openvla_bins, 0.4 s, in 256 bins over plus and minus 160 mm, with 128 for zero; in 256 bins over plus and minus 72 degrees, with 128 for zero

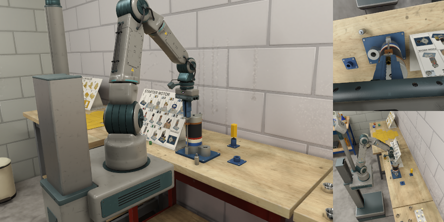R 96 16 1226, 3 97 23, -64 -16 76, 9. Base. Camera 500, -3 -97 -22

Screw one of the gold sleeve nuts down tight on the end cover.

128 128 128 130 206 146 0 128 128 128
